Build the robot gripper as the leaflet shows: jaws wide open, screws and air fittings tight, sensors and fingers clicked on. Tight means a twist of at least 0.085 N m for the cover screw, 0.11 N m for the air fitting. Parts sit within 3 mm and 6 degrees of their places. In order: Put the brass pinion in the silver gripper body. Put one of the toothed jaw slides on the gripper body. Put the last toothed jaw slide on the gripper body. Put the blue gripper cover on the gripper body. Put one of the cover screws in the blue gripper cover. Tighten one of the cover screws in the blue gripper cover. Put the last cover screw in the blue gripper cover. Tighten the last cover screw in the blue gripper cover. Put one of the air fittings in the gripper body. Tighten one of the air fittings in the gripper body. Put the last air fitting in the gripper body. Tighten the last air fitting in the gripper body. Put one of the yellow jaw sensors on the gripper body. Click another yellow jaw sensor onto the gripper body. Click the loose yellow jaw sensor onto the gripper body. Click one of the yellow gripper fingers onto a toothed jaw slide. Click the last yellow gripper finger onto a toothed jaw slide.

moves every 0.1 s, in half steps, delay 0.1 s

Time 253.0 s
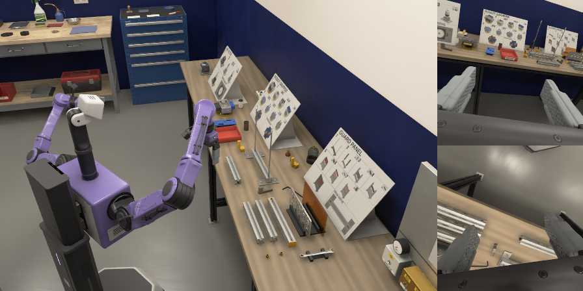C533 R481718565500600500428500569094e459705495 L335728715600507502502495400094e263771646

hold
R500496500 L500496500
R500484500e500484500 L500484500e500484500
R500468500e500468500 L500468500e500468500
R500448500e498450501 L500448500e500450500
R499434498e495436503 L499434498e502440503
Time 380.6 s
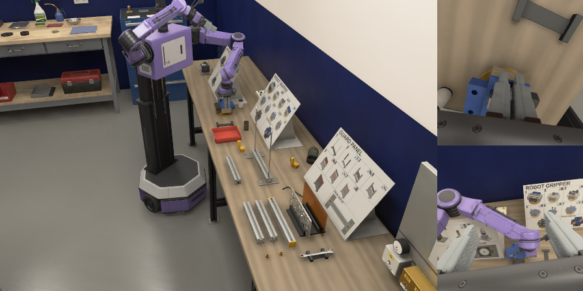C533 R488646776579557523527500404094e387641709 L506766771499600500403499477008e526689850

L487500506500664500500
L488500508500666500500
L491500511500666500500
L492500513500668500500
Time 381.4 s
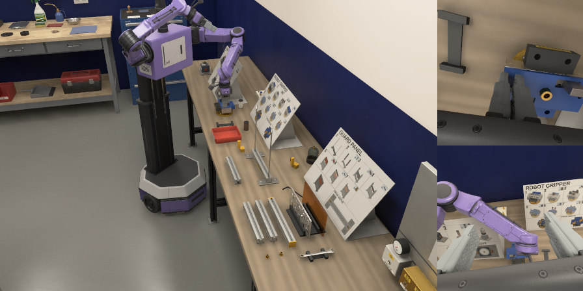C533 R488645776579557523527500404094e387641709 L503766773500600500493500600008e526679848

hold
hold
L500500500500504500500
hold
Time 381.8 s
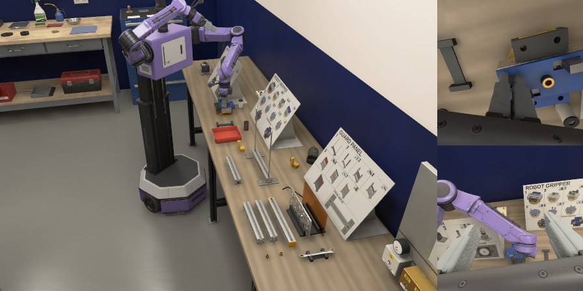C533 R488646776579557523527500404094e387641709 L503766774500600500523500597008e526678848

hold
L500500500500500500510
L500500500500500500506
L500500500500492500500
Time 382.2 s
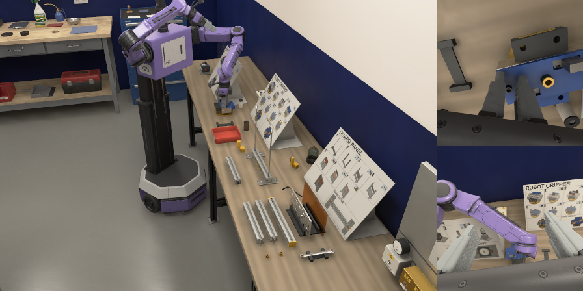C533 R488646776579557523527500404094e387641709 L503766774500600500523500597018e526678848

L501500497500456500500
L500500493500412500500
L501500490500378500500
L502500489500360500500
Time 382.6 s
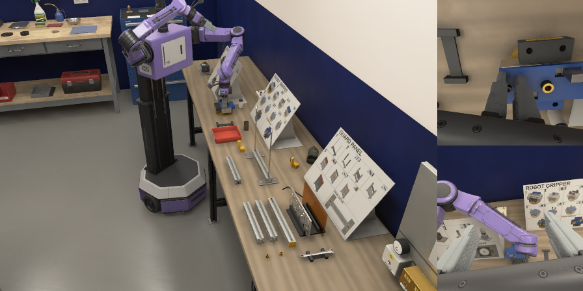C533 R488646776579557523527500404094e387641709 L503766774500600500498500600014e526679848

L504500488500352500500
L508500490500350500500
L509502492500348500500e501536509
L510500493500356500500
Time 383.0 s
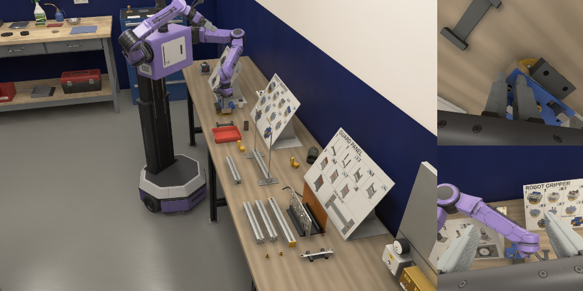C533 R488646776579557523527500404094e387641709 L504766772500600500428499570014e526682847

L507502496500394500500
L505502497500438500486
hold
hold
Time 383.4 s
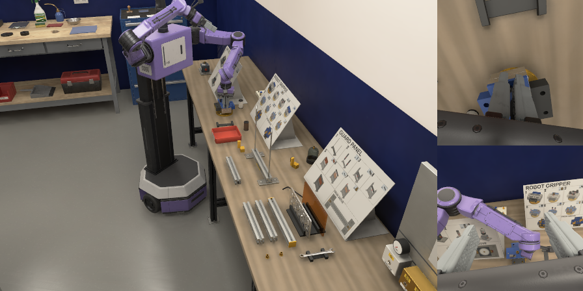C533 R488646776579557523527500404094e388641709 L505766771499600500403499522009e526687848

hold
L498500501500506500500
L497500502500544500500
L493500504500588500500
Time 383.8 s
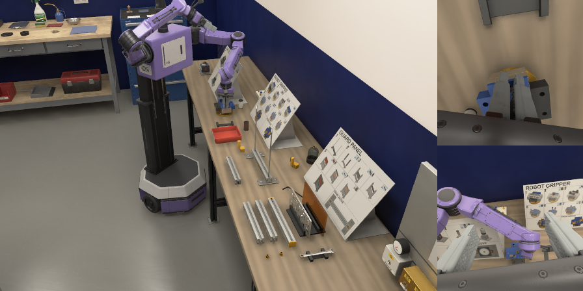C533 R488646776579557523527500404094e388641709 L505766771500600500402499522009e526687849

L492500506500624500500
L491500508500642500500
L492500510500648500500
L493500512500650500500
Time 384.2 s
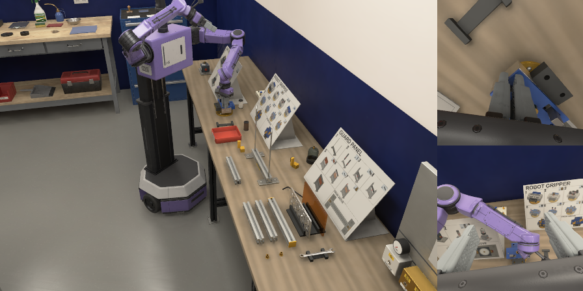C533 R488646776579557523527500404094e388641709 L504766772500600500433500574008e526683848

L496500512500650500500e500474500
L499500513500644500500e499482498
L499500510501608502500
hold
